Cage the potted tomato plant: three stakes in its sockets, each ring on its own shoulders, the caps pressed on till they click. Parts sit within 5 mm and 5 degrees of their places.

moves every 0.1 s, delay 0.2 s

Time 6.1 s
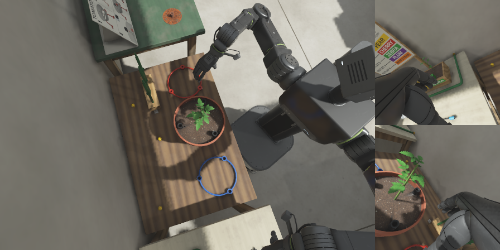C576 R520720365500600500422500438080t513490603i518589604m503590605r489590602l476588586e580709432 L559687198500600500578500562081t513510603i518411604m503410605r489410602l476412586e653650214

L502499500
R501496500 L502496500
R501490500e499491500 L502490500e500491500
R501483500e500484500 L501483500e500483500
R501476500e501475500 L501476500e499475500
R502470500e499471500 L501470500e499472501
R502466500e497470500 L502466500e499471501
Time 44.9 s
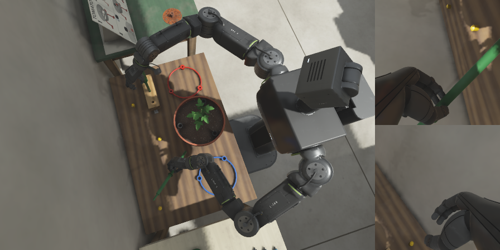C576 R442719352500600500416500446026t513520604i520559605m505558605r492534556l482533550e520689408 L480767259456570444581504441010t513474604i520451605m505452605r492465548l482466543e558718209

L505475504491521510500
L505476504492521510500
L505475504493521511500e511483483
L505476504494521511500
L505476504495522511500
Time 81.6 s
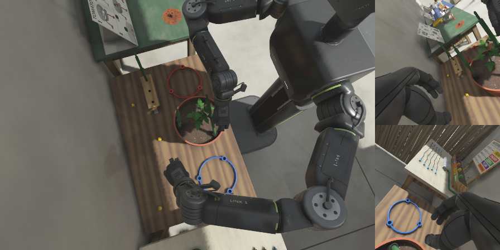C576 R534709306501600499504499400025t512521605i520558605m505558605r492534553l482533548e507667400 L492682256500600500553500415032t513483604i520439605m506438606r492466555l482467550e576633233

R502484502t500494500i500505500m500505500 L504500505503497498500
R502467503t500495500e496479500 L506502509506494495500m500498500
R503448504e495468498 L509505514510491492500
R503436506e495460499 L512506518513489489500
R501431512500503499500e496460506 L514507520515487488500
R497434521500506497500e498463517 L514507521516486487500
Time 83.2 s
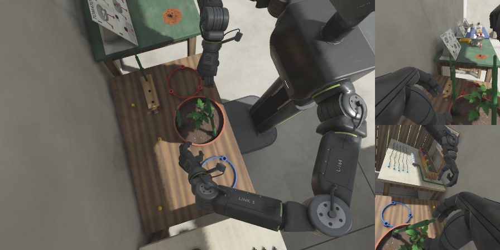C576 R520676340519597487462495408035t512515604i520564605m505564605r492534556l482533550e517653440 L505689276526581553585506448036t513485604i520437605m506436605r492466555l482467550e584640228

R476502555497520490500 L515510523516486487500
R480502545498517492500 L515511524516486487500
R488501529499511495500 L515511525516486487500
L515512526516486487500
R498500505 L515513529517486487500
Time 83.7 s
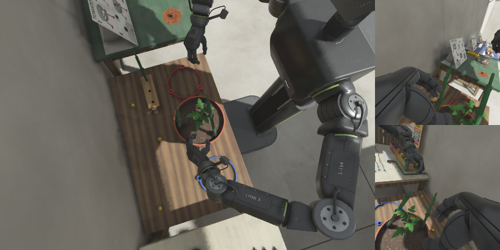C576 R510677362528593475436499423035t512515604i520564605m505564605r492534556l482533550e536652461 L511693285526562574594500467036t513485604i520437605m506436605r492466555l482467550e589644225

L514514532517486488500
R501500501500500500500 L514515536516486488500
L513516539515487488500e497517501
L511515538514488489500e495519502
R501499500 L509513535511490490500e492520504
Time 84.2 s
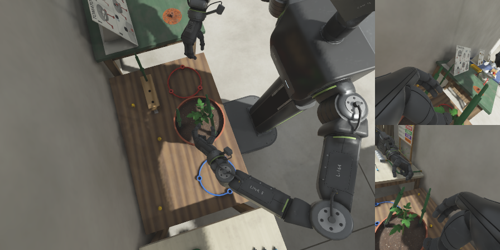C576 R508677366529592474433500426035t512515604i520564605m505564605r492534556l482533550e539652463 L516698298519538590598488484036t513485604i520437605m506436605r492466555l482467550e592650224

L506509524507493493500e495517503
Re499497499 L504505513504497497500e496509502
L502502504e498504501
hold
hold
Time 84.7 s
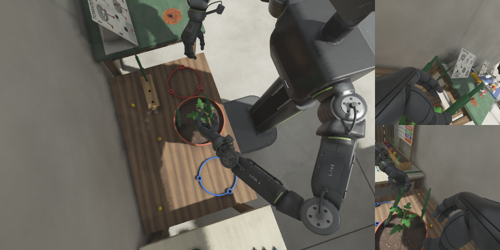C576 R508677366529592474433500426035t512515604i520564605m505564605r492534556l482533550e539652463 L519702310511523597597478494036t513485604i520437605m506436605r492466555l482467550e590657225

hold
L502501511
L503503522t500497500i500502500m500503500
L504505530t500495500i500505500m500505500
L504505530t500495500m500505500
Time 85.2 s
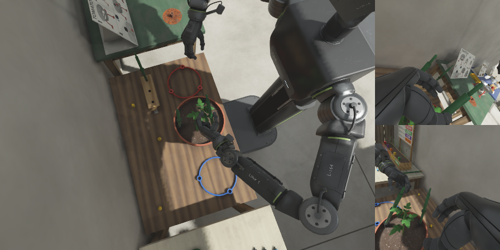C576 R508677366529592474433500426035t512515604i520564605m505564605r492534556l482533550e539651463 L519702312511523597597478494036t513485604i520437605m506436605r492466555l482467550e590658225

L504503522t500495500i500504500m500505500
Lt500496500i500504500m500505500
Lt500496500i500504500m500505500
Lt500496500i500504500m500505500
L501500500t500496500i500504500m500506500
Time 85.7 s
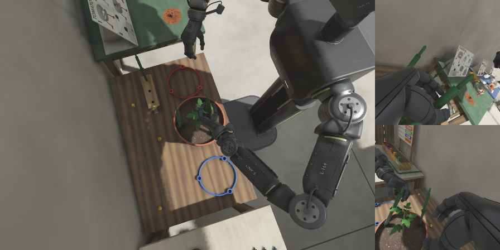C576 R508677366529592474433500426035t512515604i520564605m505564605r492534556l482533550e539651463 L520704321511523597597478494021t513478605i520443605m506444605r492466555l482467550e586662228

Lt500496500i500504500m500506500
Lt500496500i500505500m500506500
Lt499500500i500505500m500500499
Li500505500
Lt500493498i500501499m499505498
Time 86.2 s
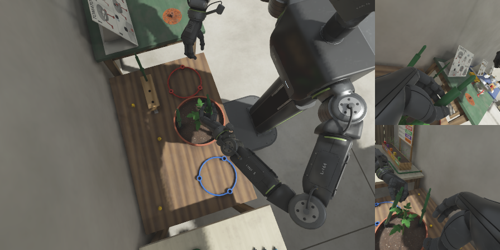C576 R508677366529592474433500426035t512515604i520564605m505564605r492534556l482533550e539651463 L520704321511523597597478494012t513474605i520450605m506450606r492466555l482467550e586662228

L505498496502499502500t501484495i499503498m499509497r500500498l500500499
L511496488506499505500t502479493i498506497m499511496l500500498
L518495478509500508500t502480493i498508497r500500498
L524494471512500510500r500500498l501500498
L527495468513500511500r500500498l501500498
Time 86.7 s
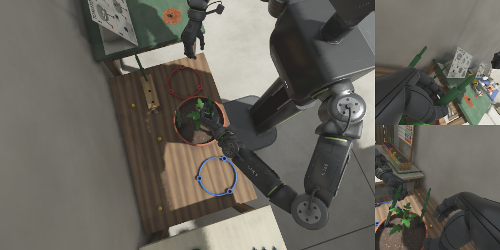C576 R508677366529592474433500426035t512515604i520564605m505564605r492534556l482533550e539651463 L521703320510520598598481494009t513473604i520450605m505451606r492466553l482467548e588664227

L528497467514500511500r500500498
L525501471513500510500
L519506477510500508500m500511495r500500498l500500498
L513508485507500506500
L507506492504500503500
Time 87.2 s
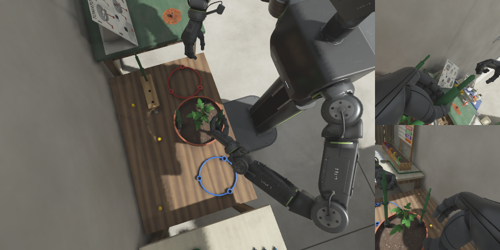C576 R508677366529592474433500426035t512515604i520564605m505564605r492534556l482533550e539651463 L531702307508504600600496492009t512473604i519451605m505451606r492466551l483467546e606671225

Lm498511495r499499498l500499499
hold
hold
hold
Lr500499499l500499499
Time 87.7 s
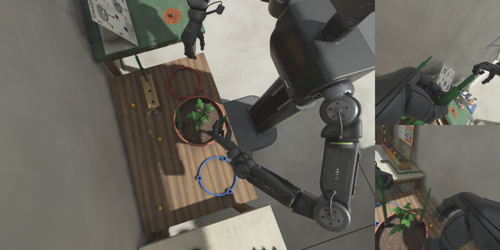C576 R508677366529592474433500426035t512515604i520564605m505564605r492534556l482533550e539651463 L533704304508500600600500492009t512473604i519451605m505451606r491465548l482466544e610673225

hold
L501500501
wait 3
L501511501
L500523501
L500531501
L499532501
L500525501
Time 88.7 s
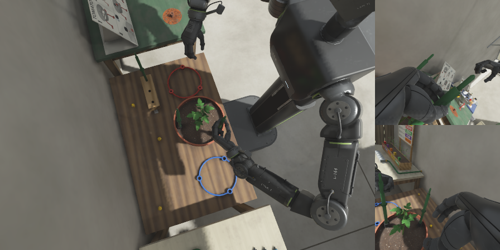C576 R508677366529592474433500426035t512515604i520564605m505564605r492534556l482533550e539651463 L533708305508500600600500492009t512473604i519451605m505451606r491464547l482465543e609674226

L500516500t502486496i499506498m500509496
Lt501495499i500502500m500503499
L501503500t500501500i500499500m500499500
Lt500501500
Lt500501500i500498500m500498500
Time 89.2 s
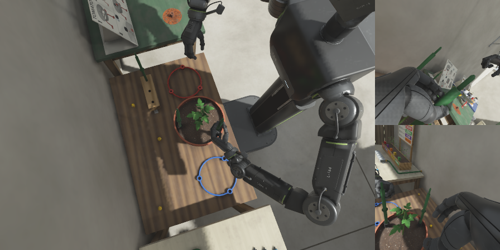C576 R508677366529592474433500426035t512515604i520564605m505564605r492534556l482533550e539651463 L533716305508500600600500492011t512474605i519450605m505451606r491464547l482465543e606679228

L501500500t500502500i500497500m500498500
Lt500505500i500494500m500493500r500500501l500501501
Lt500510499i500489500m500488499r500501504l500501503
Lr500501503l500501502
Lt500505500r500501506l501501504
Lr500501504
